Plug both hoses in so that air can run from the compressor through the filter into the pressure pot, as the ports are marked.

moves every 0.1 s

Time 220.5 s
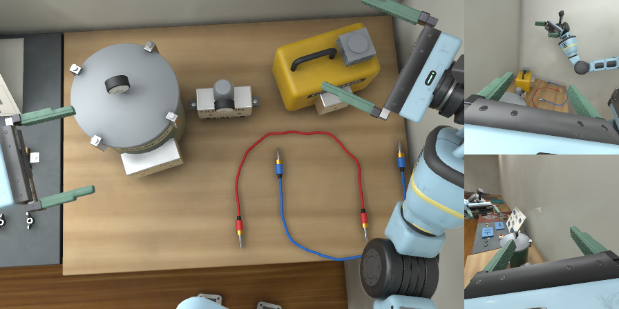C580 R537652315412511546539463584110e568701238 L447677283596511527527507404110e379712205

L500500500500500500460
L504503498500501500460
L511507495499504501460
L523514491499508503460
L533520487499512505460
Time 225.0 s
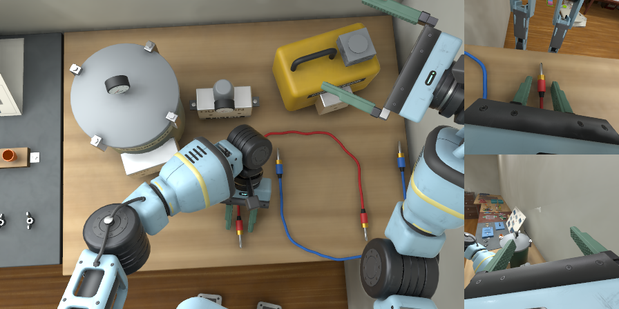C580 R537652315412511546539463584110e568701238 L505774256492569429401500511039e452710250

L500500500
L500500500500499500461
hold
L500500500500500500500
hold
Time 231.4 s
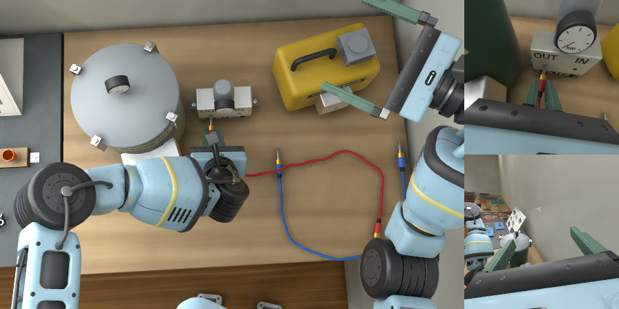C580 R537652315412511546539463584110e568701238 L489763309484569571598517505014e436678264

L499500513
L500500513
L499500516
L499500518
L499500521
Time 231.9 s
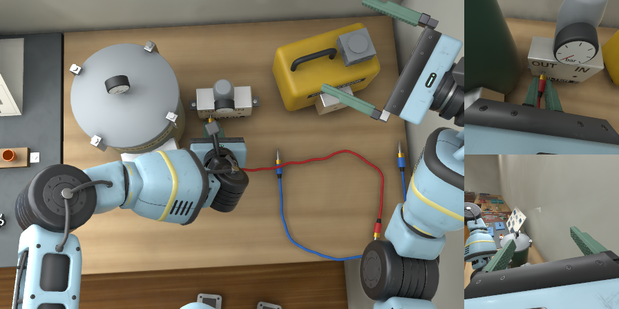C580 R536652314412511546539462584110e568701238 L489763313484570570598518505014e437678264

L499500522
L499500521
L499500518
hold
L499499514
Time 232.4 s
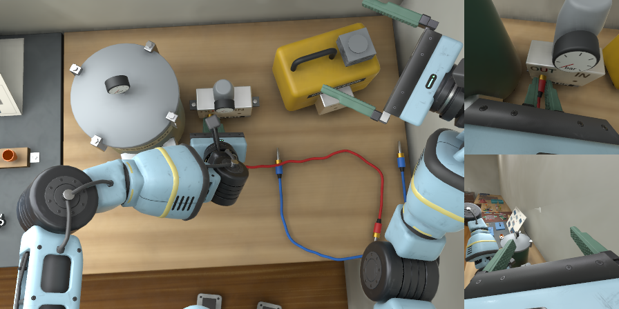C580 R536651313412511546539462584110e568701238 L488763315483570569598518505014e437678264

L499499508
L500499503
L500499500
L500499498
hold
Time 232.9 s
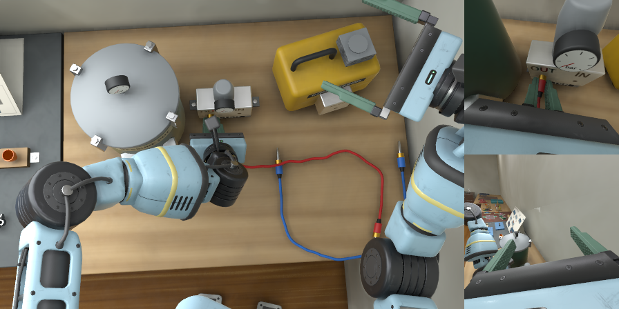C580 R537652315412511546539463584110e568701239 L488763315484570570598517505014e437678264

hold
hold
L500500499500500500500
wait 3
L500500500
hold
hold
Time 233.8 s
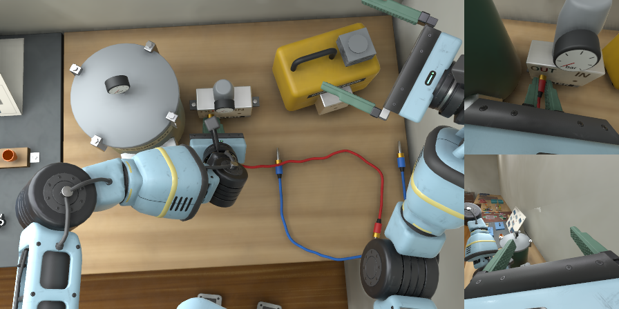C580 R537652315412511546539463584110e568701238 L488763315484569570598517505014e437678264

hold
L500500500500500500520
hold
hold
hold
L500498499
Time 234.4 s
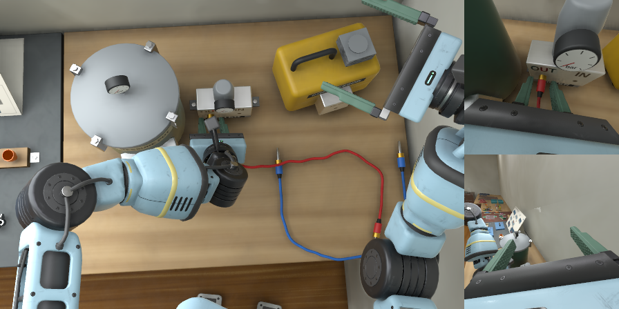C580 R537652315412511546539463584110e568701238 L488763315484569570598517505034e437678264

L501492494
L502484488501500500500
L502474482
L504467477502500499500
L510467471502499497500
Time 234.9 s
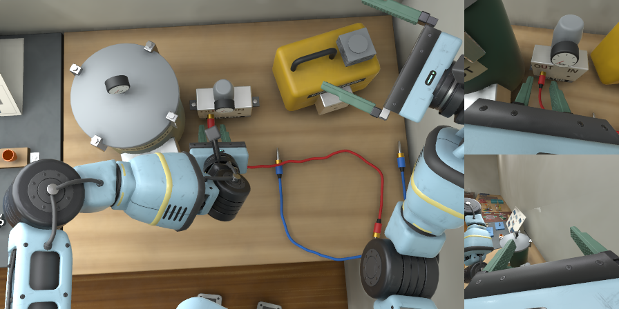C580 R537652315412511545539463584110e568701238 L490752307485568572599516505034e434672265

L516473464501498497500
L521481459499499497500
L525487457e521498501
L524489458499500500500e525498501
L520488463499501500500e524498501
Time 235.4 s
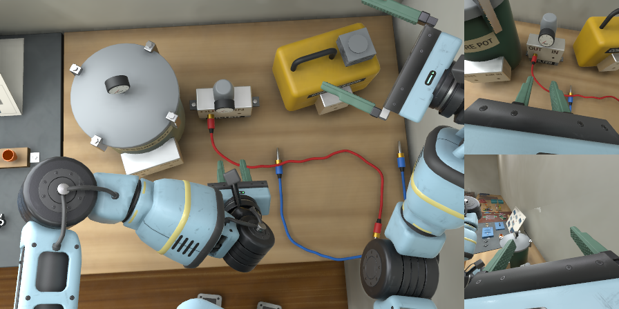C580 R537652315412511546539463584110e568701238 L501741286487569571599512506034e442669265

L513489472e516499501
L508491483
L504495493
L501499498
hold
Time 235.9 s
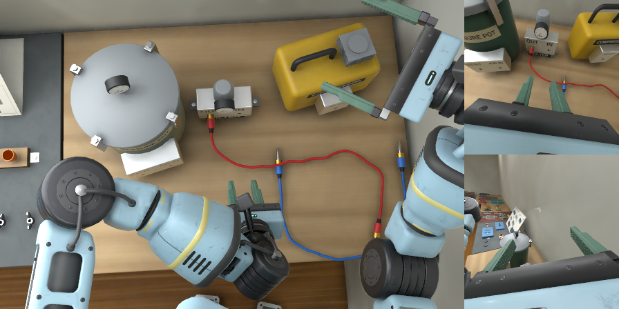C580 R537652315412511546539463584110e568701238 L505738277488569571599512506034e447669266

hold
hold
B500503504
B499509510
B499515516
B499521521
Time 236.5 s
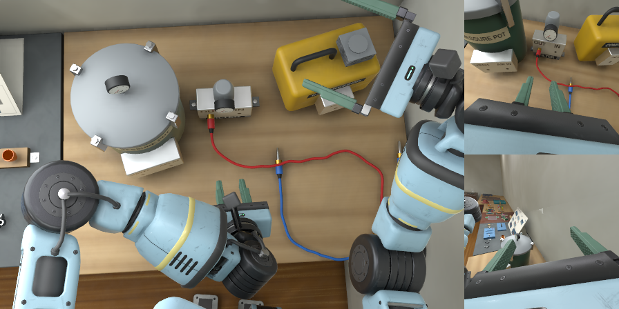C580 R527652316410511542536463586110e563701240 L497738278485569570599512509034e441669264

B499525526
B498529531
B497532535
B497534537
B497535537
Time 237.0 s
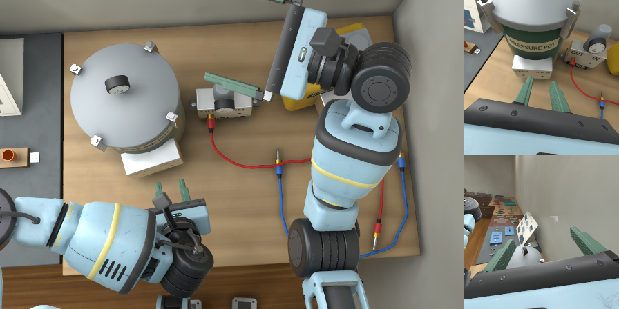C580 R491652318405511531525463589110e538701247 L466738276476569568597512521034e414669257

B497535537
B497534536
B498532535
B498529531
B498525527
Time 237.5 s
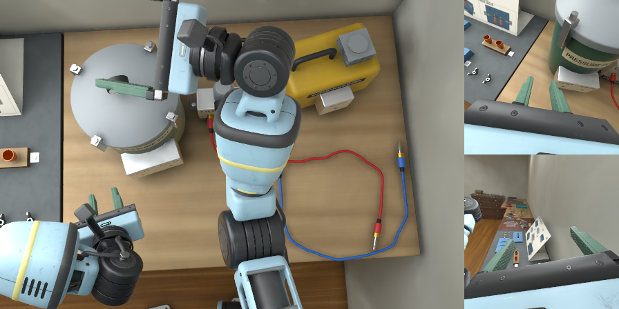C580 R457652316403511519514463592110e509701252 L438738272469570565594512533034e385669244

B498520522
B499515516
B500509510
hold
hold
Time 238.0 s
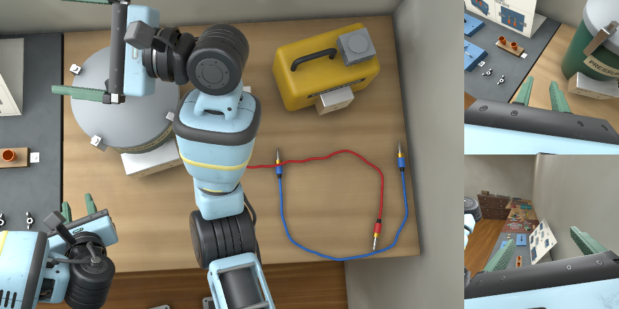C580 R442652314402512514509463592110e497701252 L425738268465570563592512538034e374669238

hold
hold
hold
hold
hold
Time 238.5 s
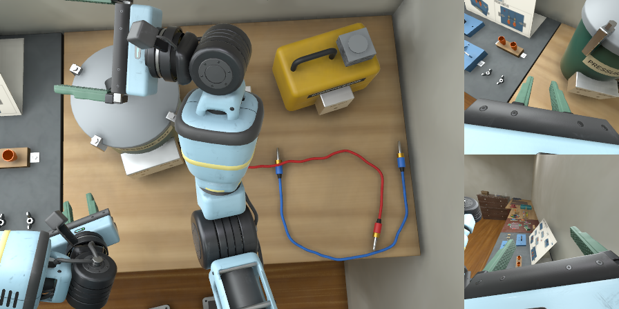C580 R443652314402511514509463592110e498701252 L426738269465569563592512538034e374669238

hold
R508501498499498499460 L505496504499502499466
R517503495498495498460 L512490508498505499500
R530504492497491497460 L521482514497509498500
R540506488496488495460e536494511 L529476518496514496500
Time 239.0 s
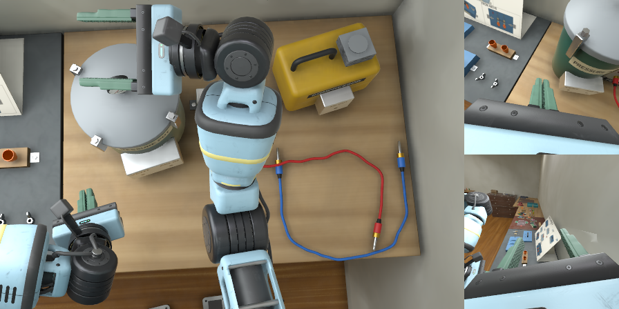C580 R452654312401515504498466594066e502700254 L432732273474573563596511528000e375666239

R547508485496485493471e552494512 L533472522494517496500
R550512484496484492500e558492510 L533471526494519497500
R550517484496484492500e557491505 L532472530495520498500
R548519483498484492500e555489501 L529472534496521498500
R547523482499484491500e551490497 L527475537497521497500
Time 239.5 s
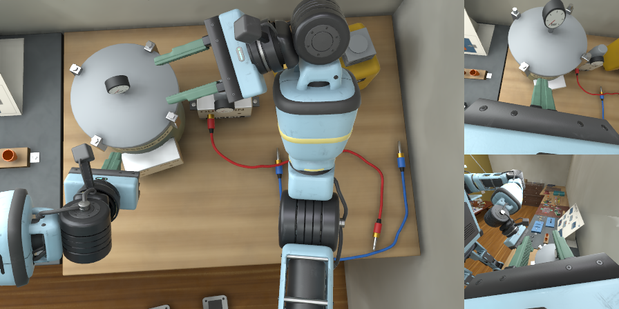C580 R479662303408530475467474591044e532696258 L449717289500579561599507491000e376655239

R546528482499484491500e547490494 L525479540499521496500
R544531483500485491500e544491491 L522483539501519496500
R542533483501486491500e544490488 L518488536502516496500
R540535483501486492500e545486486 L513496528501511496500
R539535483501486493500e544479485 L509500519501506497500
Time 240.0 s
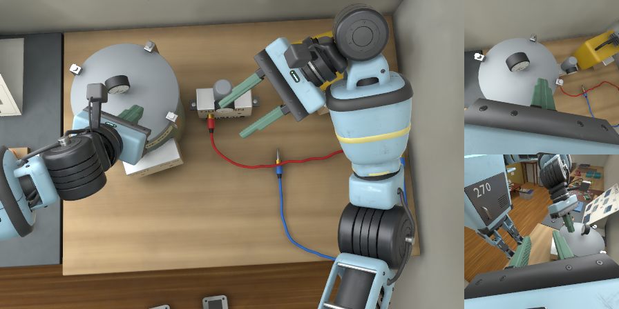C580 R503680294424544452440481578044e557691253 L459710308523578558593500463000e379655239

R537536484502487493500e539476485 L505501509501503499500
R536538485502487493500e533475486 L501501502
R534538485502487494500e526475489
R533537486502488495500e519477491
R533536487502488495500e513478494
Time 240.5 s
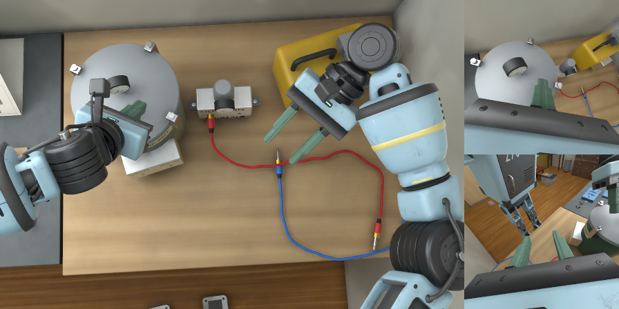C580 R522700286442553438422485561044e574678246 L460710309524577558592500462000e380656240

R534538487501487495500e508480497
R534539487501487496500e504483500
R536539487501486496500e501486501
R538539487501485496500e498491503
R538541487501485496500e495498504
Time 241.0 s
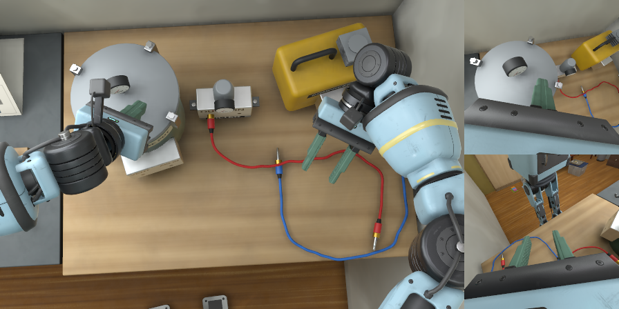C580 R542721279463557427408490539044e575670246 L460711309524578558592500462000e380656240

R538540488501485497500e494503504
R538539488500485497500e493508504
R538541488500485496500
R538538489500484497500
R539538489500484497500
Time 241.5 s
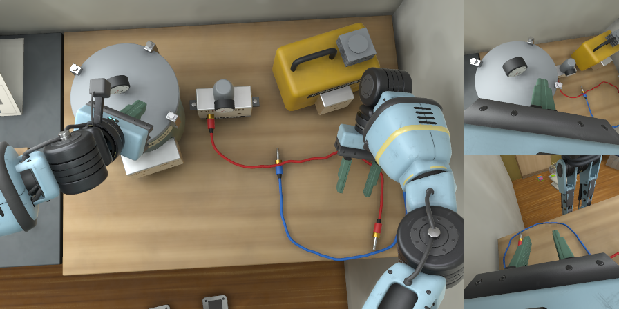C580 R561740273485558420401495514044e572675248 L460711309524578558592500462000e380656240

R539539488500485497500
R536538489500486497500
R534536489499487498500
R528530490499490498500
R519521492500494498500
